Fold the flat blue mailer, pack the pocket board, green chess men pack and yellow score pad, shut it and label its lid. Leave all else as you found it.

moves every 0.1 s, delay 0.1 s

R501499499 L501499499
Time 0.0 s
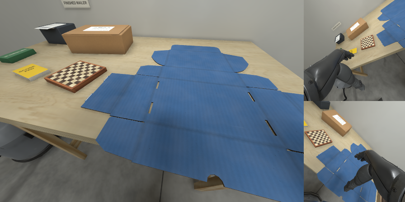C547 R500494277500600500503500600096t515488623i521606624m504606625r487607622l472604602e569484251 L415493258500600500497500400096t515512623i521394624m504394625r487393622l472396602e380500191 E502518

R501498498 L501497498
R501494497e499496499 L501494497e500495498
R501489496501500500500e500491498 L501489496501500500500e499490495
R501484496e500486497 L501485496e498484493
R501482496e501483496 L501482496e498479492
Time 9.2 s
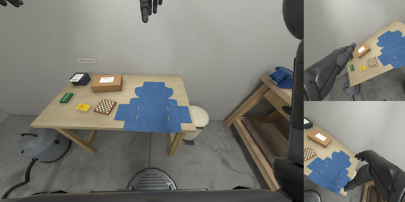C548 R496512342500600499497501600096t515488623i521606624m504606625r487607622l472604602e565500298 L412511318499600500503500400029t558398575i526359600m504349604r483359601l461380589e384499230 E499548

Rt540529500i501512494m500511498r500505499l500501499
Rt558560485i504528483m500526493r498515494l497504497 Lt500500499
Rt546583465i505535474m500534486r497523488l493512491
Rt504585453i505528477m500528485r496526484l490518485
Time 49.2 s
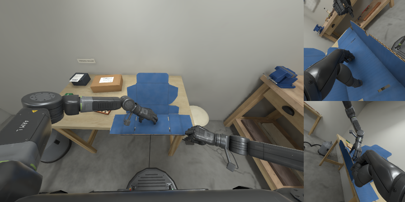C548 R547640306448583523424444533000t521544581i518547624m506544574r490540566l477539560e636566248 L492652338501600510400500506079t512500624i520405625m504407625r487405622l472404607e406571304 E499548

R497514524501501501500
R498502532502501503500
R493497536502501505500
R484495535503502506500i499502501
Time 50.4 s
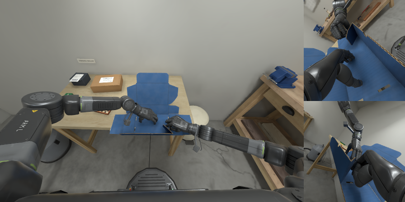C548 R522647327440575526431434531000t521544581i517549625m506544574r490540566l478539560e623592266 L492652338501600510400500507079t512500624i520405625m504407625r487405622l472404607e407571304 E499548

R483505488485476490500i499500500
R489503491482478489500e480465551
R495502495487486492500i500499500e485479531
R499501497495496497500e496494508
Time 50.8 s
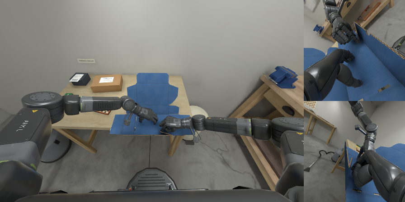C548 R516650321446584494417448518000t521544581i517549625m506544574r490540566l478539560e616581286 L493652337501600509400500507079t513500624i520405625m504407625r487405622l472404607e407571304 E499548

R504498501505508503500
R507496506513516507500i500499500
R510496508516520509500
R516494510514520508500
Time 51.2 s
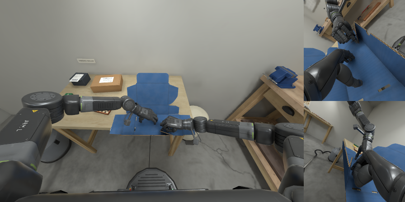C548 R517649323442581507422442523000t521544581i517549625m506544574r490540566l478539560e618583282 L493652337501600509400500507079t513500624i520405625m504406625r487405622l472404607e407571304 E499548

R524490511509520507500i500499500
R531487510505516505500
R534488505502510502500
R534490499500503500500i500501500
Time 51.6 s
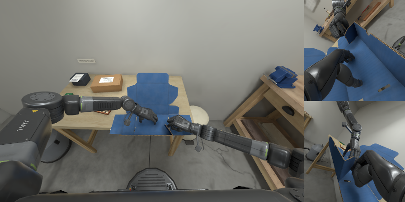C548 R527645328440574530433433533000t521544581i517547624m506544574r490540566l478539560e624592264 L492652338501600510400500507079t512500624i520405625m504406625r487405622l472404607e407571304 E499548

R533495493498498497500
R531499502498493496500
R529500523498488495500
R527500541498485494500
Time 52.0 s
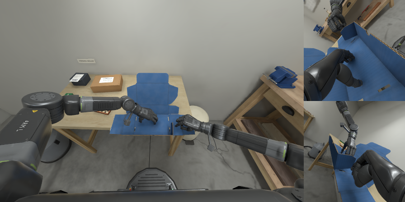C548 R540643328442577527430436531000t521544581i517548624m506544574r490540566l478539560e629583260 L492652338501600510400500507079t512500624i520405625m504407625r487405622l472404607e407571305 E499548

R527499548498483493500
R525500547498483493500
R524500547498484493500
R518501546498487494500
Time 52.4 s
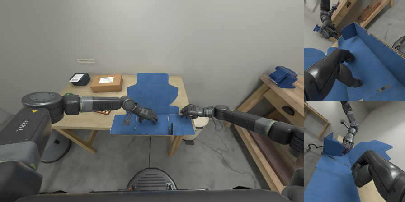C548 R551644345444582512419443515000t521544581i517548624m506544574r490540566l478539560e624580276 L492652337501600509400500507079t513500624i520406625m504407625r487405622l472404607e407571304 E499548

R511501546499491496500
R500501541
R491502534500499499500
R482501523
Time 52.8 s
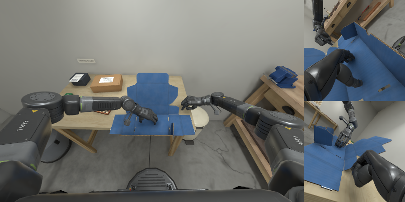C548 R554645362447584505416446507000t521544581i517548624m506544574r490540566l478539560e609582293 L492652337501600509400500507079t513500624i520406625m504407625r487405622l472404607e407571304 E499548

R475500511
R477499503
R486499499i499503501
hold
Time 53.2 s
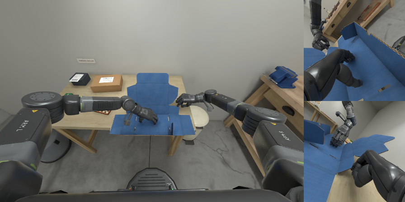C548 R546645367447585505416447507000t521544581i517548624m506544574r490540566l478539560e601584298 L493652337501600509400500507079t513500624i520405625m504407625r487405622l472404607e407571304 E499548

hold
Ri500502501
hold
Ri500499500
Ri500496499
R500500499i501495498
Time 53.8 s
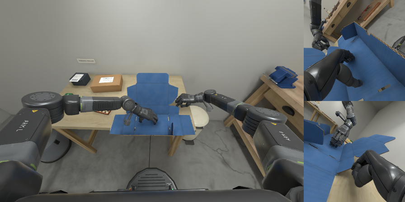C548 R546645366447585505416447507000t521544581i517551625m506544574r490540566l478539560e601584298 L493652337501600509400500507079t513500624i520405625m504407625r487405622l472404607e407571304 E499548

Ri501495498
Ri501496499
R499499499i500499500
hold
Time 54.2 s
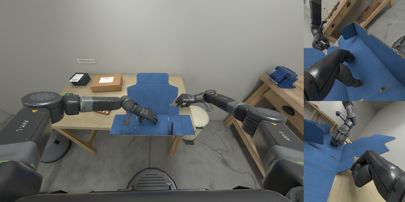C548 R546645366447585505416447507000t521544581i518546624m506544574r490540566l478539560e601584298 L493652337501600509400500507079t513500624i520405625m504407625r487405622l472404607e407571304 E499548

R499499497
R500499485500501502500
R499499472501504505500i500500499
R495497463501508508500
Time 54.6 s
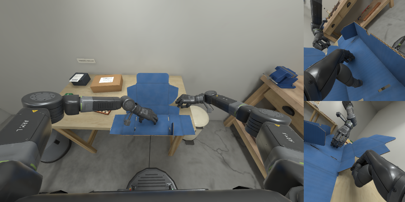C548 R546645363446584505416446508000t521544581i517546624m506544574r490540566l478539560e603584296 L493652337501600509400500507079t513500624i521405625m504407625r487405622l472404607e407571304 E499548

R488493461502511509500i500501500
R479490466502513508500i500501500
R470490472502513506500i499504501
R463494480502510504500i499505502
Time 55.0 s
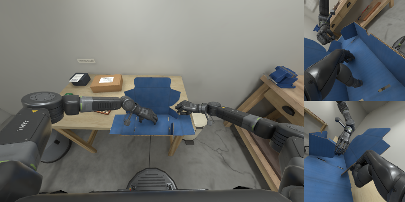C548 R540643350439578516425437519000t521543581i518544623m506544574r490540566l478539560e617585282 L492652337501600509400500507079t513500624i520406625m504407625r487405622l472404607e406571304 E499548

R460500486503506501500
R461507494506502499500i499503501
R465511500510499498500i499503501
R469513506516499497500
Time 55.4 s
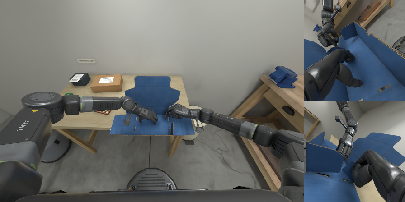C548 R526643346440576525427435521000t521544581i517547624m506544574r490540566l478539560e618589278 L492652338501600509400500507079t513500624i520405625m504407625r487405622l472404607e407571304 E499548

R474513510520501496500
R479511513521503494500
R485509513518505493500
R492504509511505494500
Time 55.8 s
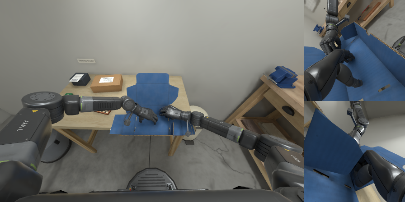C548 R517648351445570545423436505000t521544581i517549625m506544574r490540566l478539560e611598278 L493652337501600509400500507079t513500624i520405625m504407625r487405622l472404607e407571304 E499548

R498500502503502498500
R506495493492497503500i500499500
R514490486483494507500
R523486485477496508500
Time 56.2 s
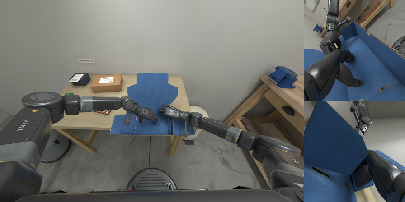C548 R517648350445571545423437506000t521544581i517549625m506544574r490540566l478539560e610600278 L493652338501600509400500507079t513500624i520405625m504406625r487405622l472404607e407571304 E499548

R529484488477499506500
R533485494482501504500
R534487499489501503500
R535493506494497502500
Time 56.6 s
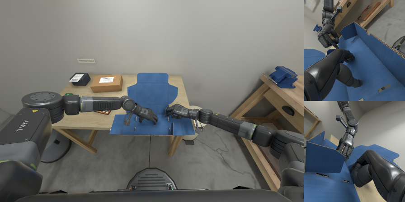C548 R529643346439576524428435522000t521544581i517548625m506544574r490540566l478539560e618589278 L492652337501600509400500507079t513500624i520405625m504407625r487405622l472404607e407571304 E499548

R534497509497493500500e502486507
R536494502
R536488489499501500500
R535484474498509503500
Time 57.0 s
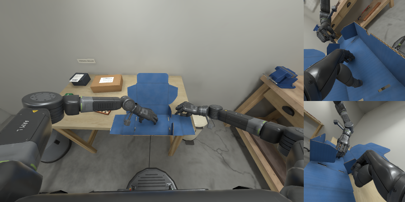C548 R543641347438576518427435521000t521544581i517548625m506544574r490540566l478539560e621584277 L493652337501600509400500507079t513500624i521405625m504407625r487405622l472404607e407571304 E499548

R532482465496516506500
R530483458494522508500
R528483455493525509500
R526483455493525509500
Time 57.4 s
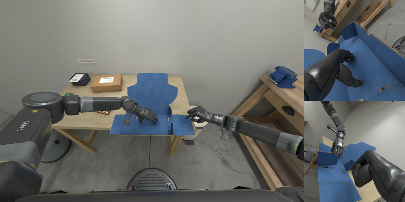C548 R556634334437572528440432541000t521544581i517548625m506544574r490540566l478539560e632576260 L492652338501600509400500507079t513500624i520406625m504407625r487405622l472404607e406571304 E499548

R524484457493524508500
R516489472495516506500
R507495489498508503500
R500499500
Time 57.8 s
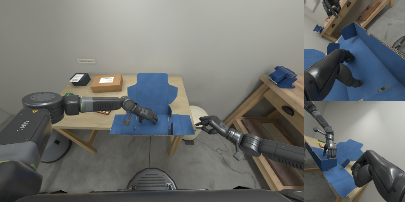C548 R565629320439569539460431560000t521544581i517548625m506544574r490540566l478539560e638561244 L492652338501600510400500506079t512500624i520405625m504407625r487405622l472404607e406572305 E499548

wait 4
R499499501
hold
hold
R499500501
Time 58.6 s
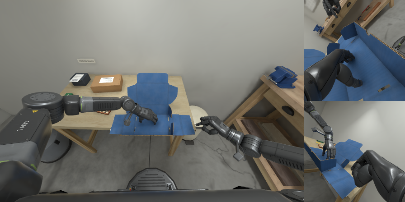C548 R565629321439569540461431560000t521544581i517548625m506544574r490540566l478539560e638561244 L492652338501600510400500507079t512500624i520405625m504407625r487405622l472404607e406571304 E499548

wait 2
Rt500500501i500502501
Rt499499515i499515503m500500509
Rt497484536i500532504m499511531
Rt495456540i502548500m499540546l501500499
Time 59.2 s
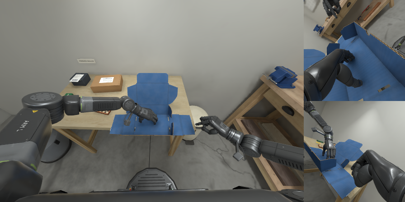C548 R565629321439569540461431560000t521544585i517552626m506543577r490540566l478539560e638561244 L492652338501600510400500506079t512500624i520405625m504407625r487405622l472404607e406571304 E499548

Rt495451526i506543497m500553539
Rt497461507i504523497m501547518
Rt499482498i505513497m501525502
Rt500492498m501512499
